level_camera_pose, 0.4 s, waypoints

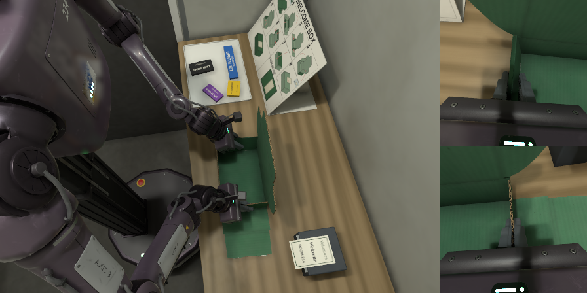R 61 951 228, 64 77 6, 9 0 -100, 2. L 37 929 447, 55 83 5, 10 0 -100, 17. Base. Camera 1775, -3 91 42, 100 3 0
R515738307564577506509500400002 L509732362555583505510500400017 B500500500

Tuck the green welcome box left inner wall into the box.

R515739307565576506509500400000 L511738363556582508510503401006
